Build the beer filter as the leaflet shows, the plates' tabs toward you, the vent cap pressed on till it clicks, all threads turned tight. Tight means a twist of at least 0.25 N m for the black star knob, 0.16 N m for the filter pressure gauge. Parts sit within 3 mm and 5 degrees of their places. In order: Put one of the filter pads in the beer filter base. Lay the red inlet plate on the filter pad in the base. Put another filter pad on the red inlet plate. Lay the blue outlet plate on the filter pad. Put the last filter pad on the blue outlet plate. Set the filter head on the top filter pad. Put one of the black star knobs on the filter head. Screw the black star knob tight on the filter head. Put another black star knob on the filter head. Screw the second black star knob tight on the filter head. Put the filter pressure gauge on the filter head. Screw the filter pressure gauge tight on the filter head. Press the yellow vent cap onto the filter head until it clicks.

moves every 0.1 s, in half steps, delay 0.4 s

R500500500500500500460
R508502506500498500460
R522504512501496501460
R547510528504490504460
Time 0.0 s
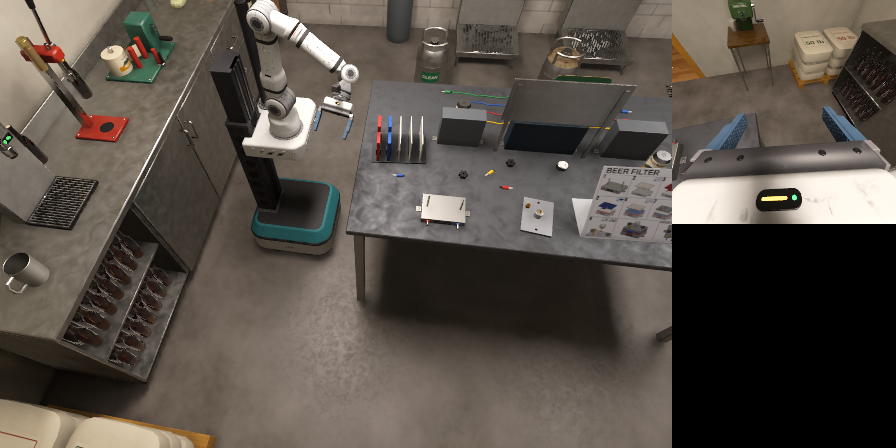C558 R473791534465554423407493537110e418715611

R573516542505486506460
R592522554505484506460
R600524558505484506468
R602524559505484506500
R600522561505486506500
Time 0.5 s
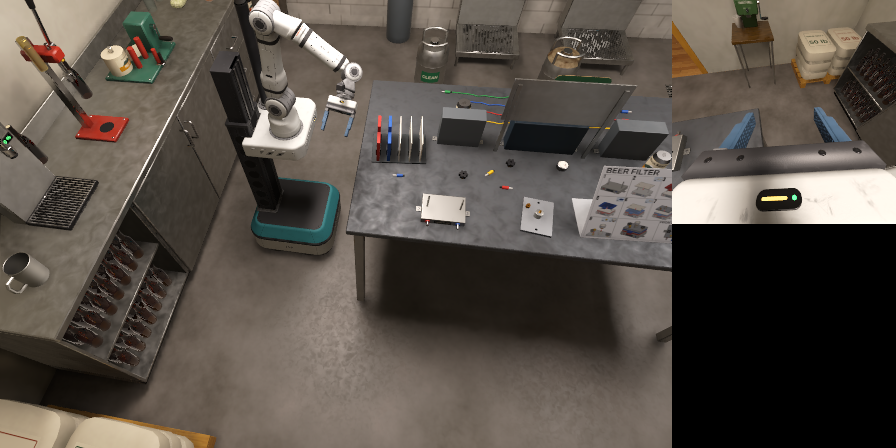C558 R481793539469555423405490531076e423715609

R602524562504488504500
R603524561505488503500
R603524561504490502500
R600522561504492499500
R600524561504494499500
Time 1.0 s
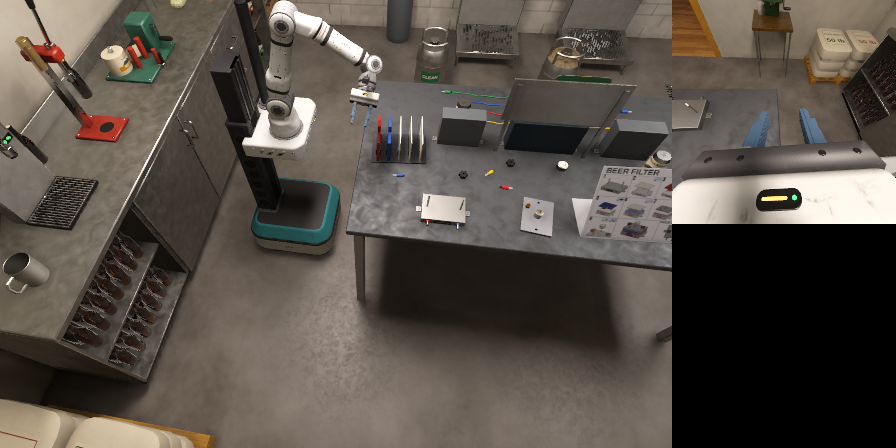C558 R506798554475557421403484519044e442718609

R600524561506494497500
R600524561504496496500
R600524561505496493500
R600524561505496493500
R600524561506498492500
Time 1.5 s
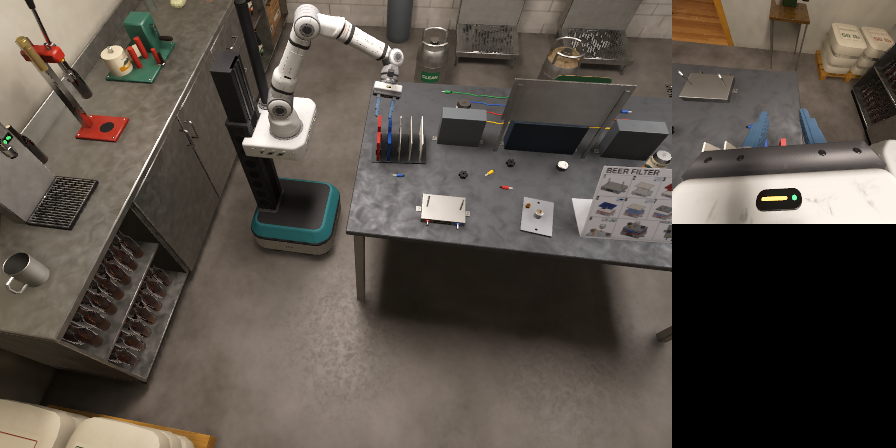C558 R532804569480560422402483512044e462726613

R600524561508498490500
R600524561506498489500
R599524559508500488500
R597524558508500485500
R585520550506500486500
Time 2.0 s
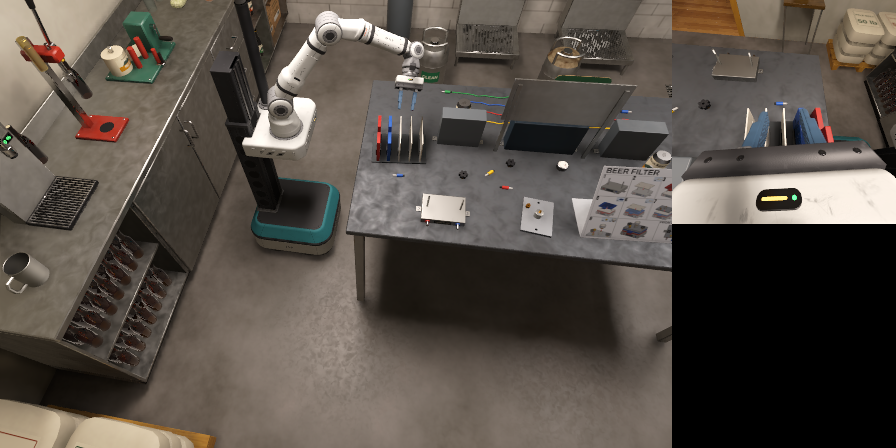C558 R557810585485564425401488509044e480738619

R569516540506498489500
R547510528505500490500
R526506514
R511502506
hold
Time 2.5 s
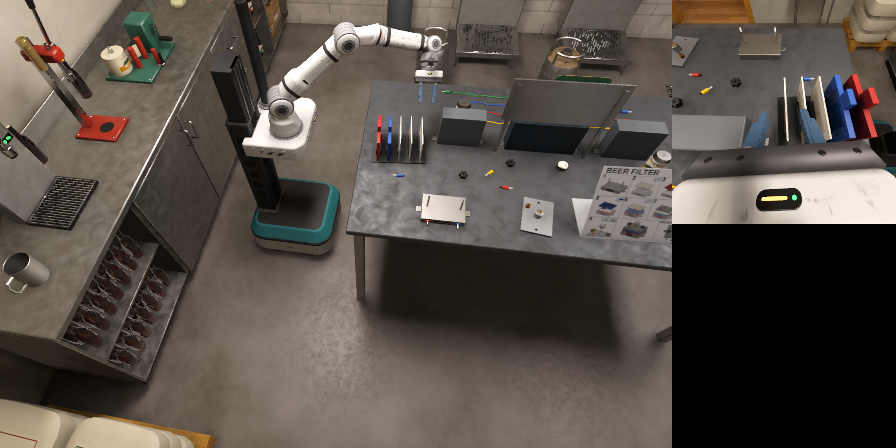C558 R579815598492570429400497509044e495754625

hold
R500502497500498500486
R495508488
R487520477501500499500
R477538456501502499500
R471554440
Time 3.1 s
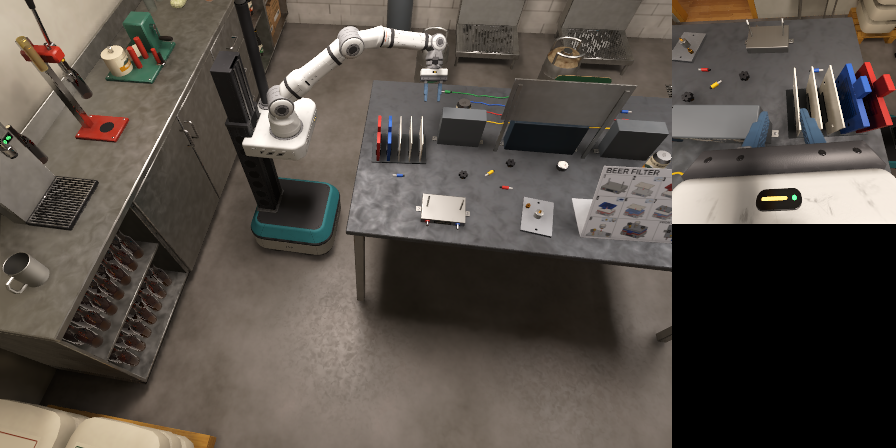C558 R583816600494570429400500509044e497757626

R465564432500502500500
R467564433501502499500
R473558446
R484552461
R494548473
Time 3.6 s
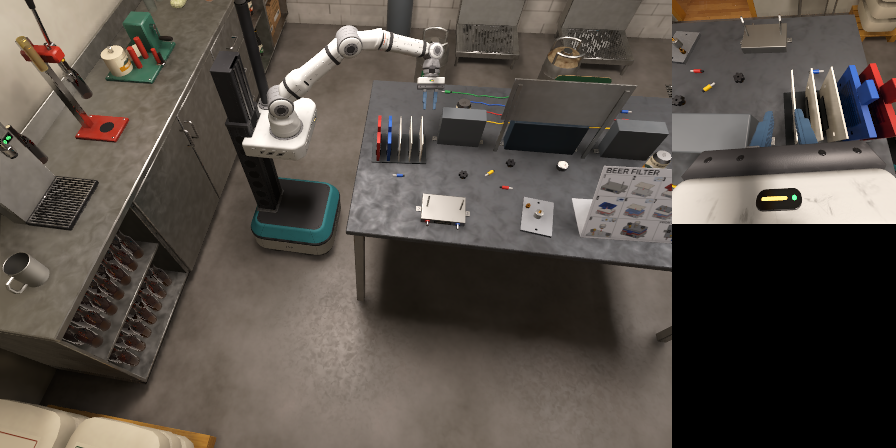C558 R578825591494571430400500509030e495753621

R497544476
R498538480
R497530484
R498520491
R497512494
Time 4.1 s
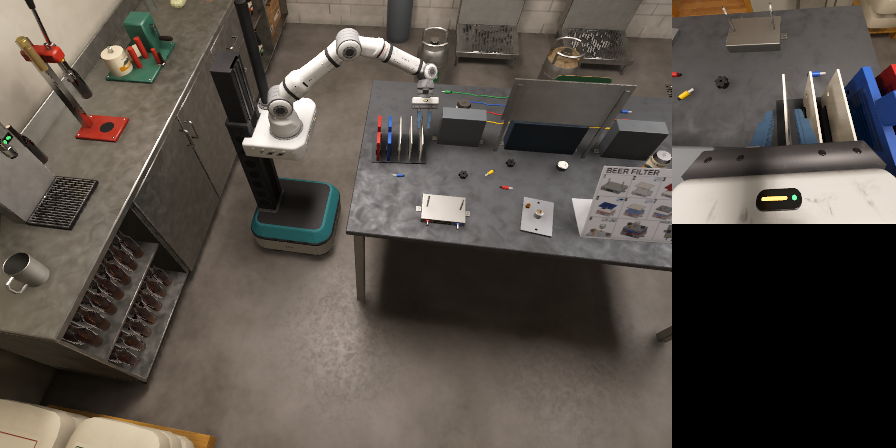C558 R574839579494571430400501510030e496755616

R500504497
hold
hold
R499498501500500500470
hold
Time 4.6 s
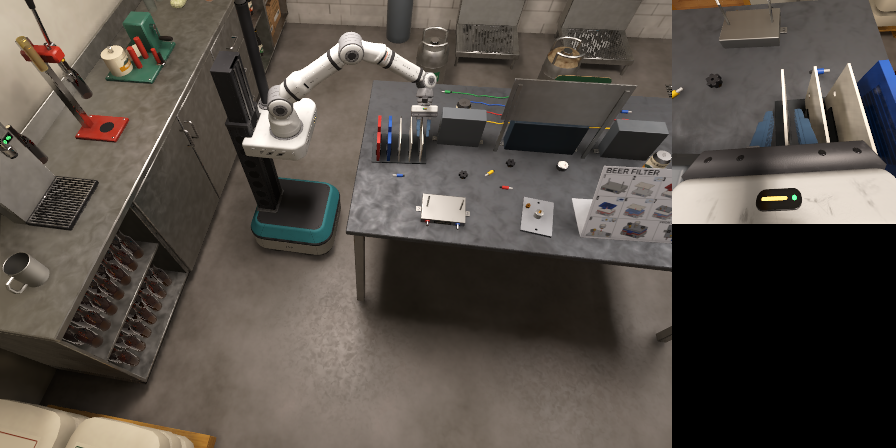C558 R573845576494571430400501510030e498756615

hold
R500500500
hold
hold
hold
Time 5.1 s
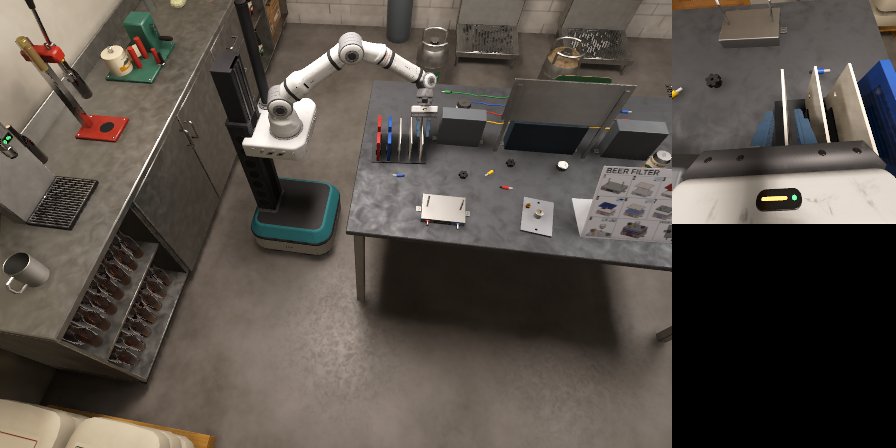C558 R573845576494571430400501510020e498756615

hold
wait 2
R501488499
R501474499
R503450500
R501434501
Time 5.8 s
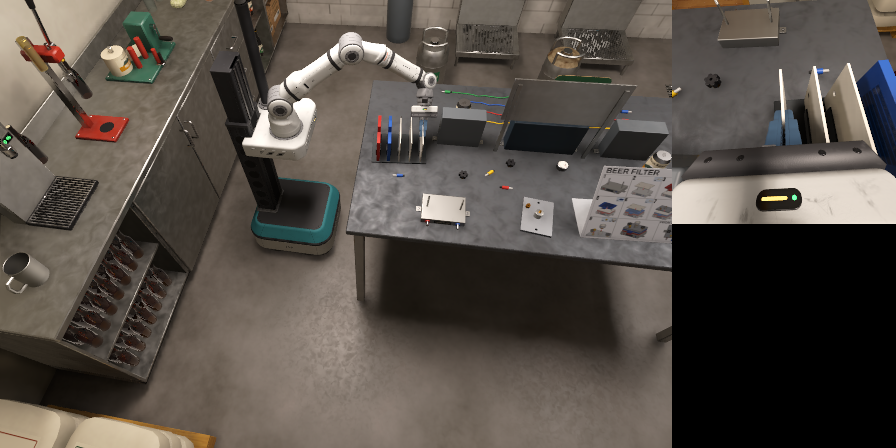C558 R573845576493571430401500510003e498756615

R502422511500494497500
R503420521500488494500
R500444545503478492500
R499474565505468490500
R499492579508462488500
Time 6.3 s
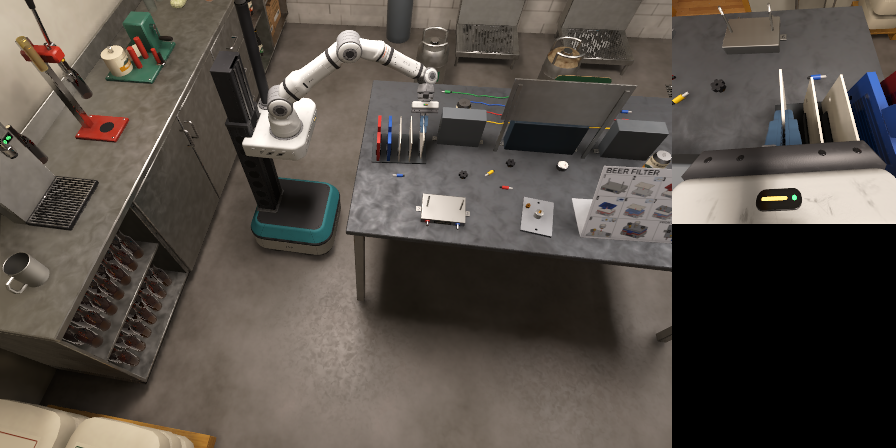C558 R573835576493571430401500510003e494751615

R497492581509462486500
R493492579509462486500
R493494579511462488500
R490494579513464488500
R487492579515464487500
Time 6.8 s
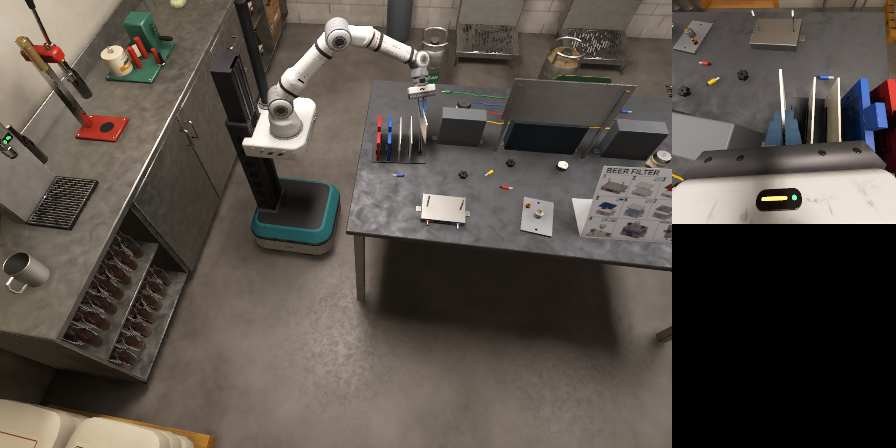C558 R574825591516574434401509486003e481739620

R484492581515464487500
R482492581516464488500
R482492581518464490500
R479492578518464490500
R475492579518464490500
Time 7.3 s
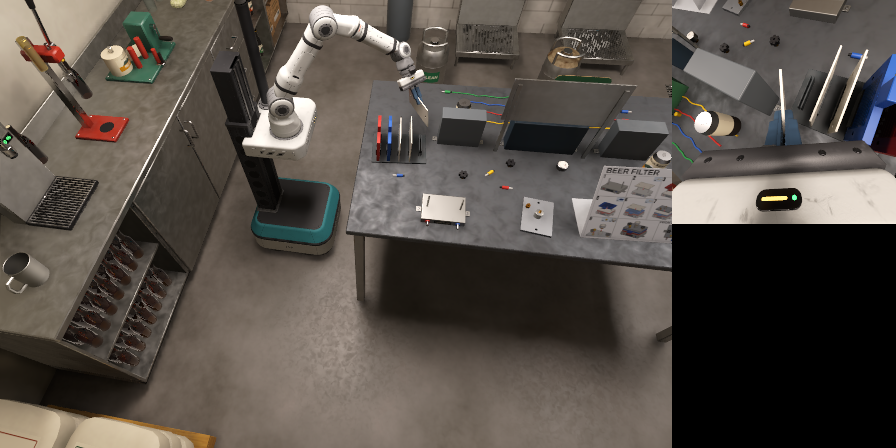C558 R571824610544576451413523457003e468730623

R472492579520464490500
R469492579522466491500
R468492578520466493500
R465492577520466493500
R462492574522466494500
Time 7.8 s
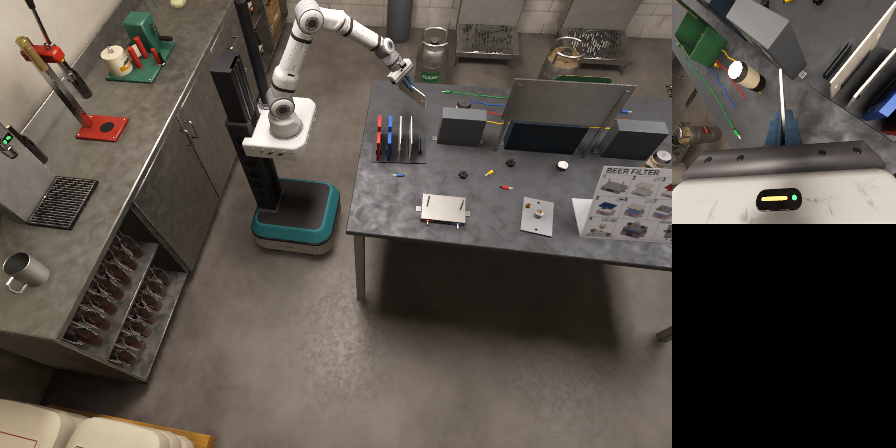C558 R566822631562576479432538437003e456724623

R459492571523468496500
R459492571523468496500
R457494571521468497500
R454492568523468498500
R450492567524468500500
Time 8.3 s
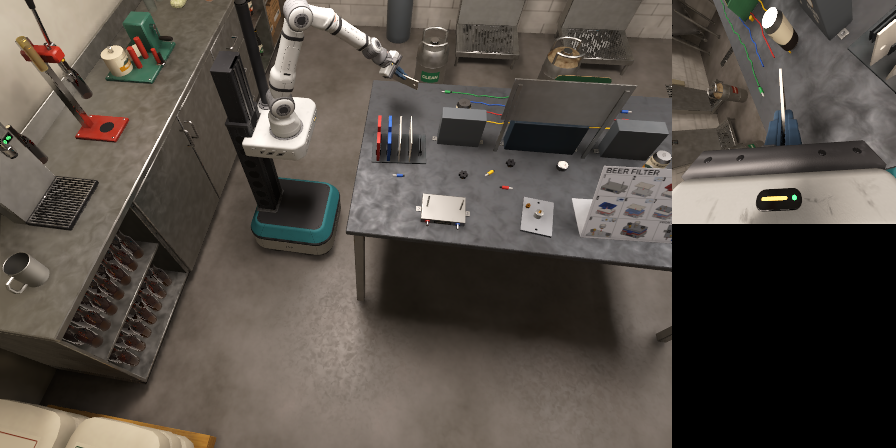C558 R557820650568572512455554429003e447720621

R450492564524468500500
R449490562523468501500
R446490559524468503500
R445490558522468504500
R445492555524468506500
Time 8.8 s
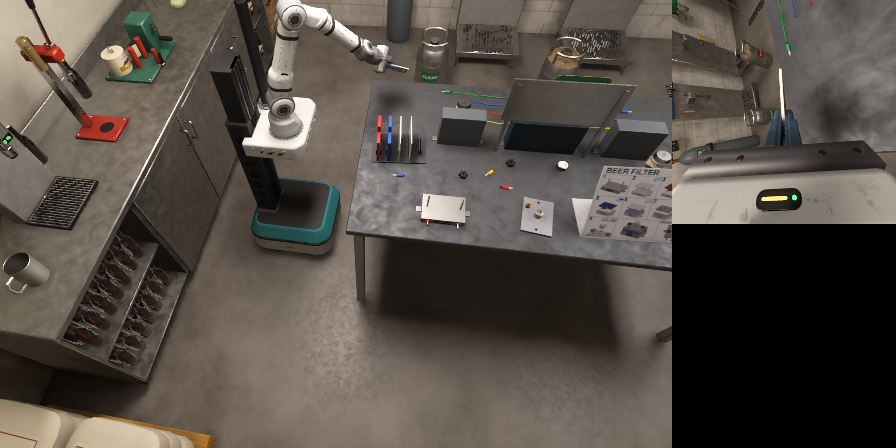C558 R546818667562565543476569432003e443719620

R443490554524468506500
R442490549525468507500
R442490547524470508500
R444490542522470510500
R453492534518476508500
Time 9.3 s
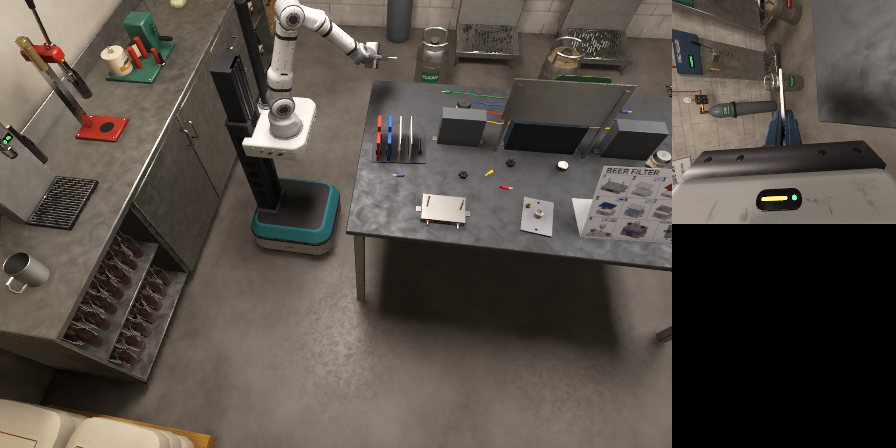C558 R532815682545555570491581442003e442719620

R463494525514480506500
R478496514508488503500
R490496509505492503500
R496498504
hold
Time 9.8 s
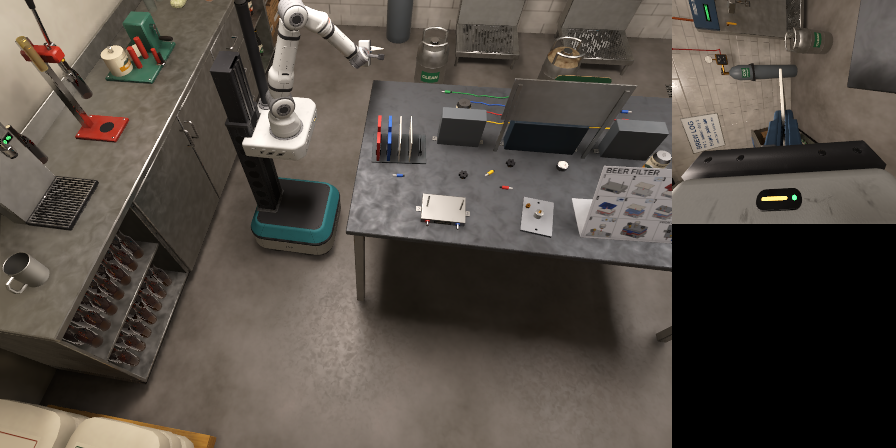C558 R518813693523543587498590456003e446720622

hold
hold
B500500495
B500500483
B500500469
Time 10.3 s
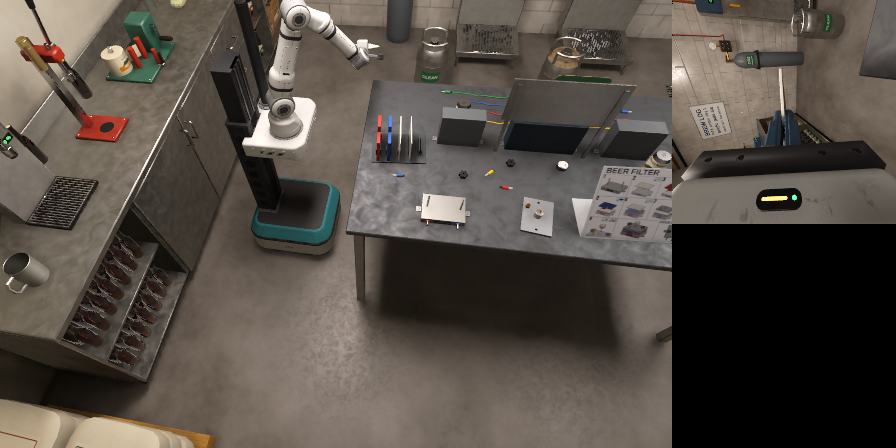C558 R516812695518540590498591459003e447720622

R500500497 B500500462
B499500468
R500500500 B500500477
B502499479
B504499475
B505499468
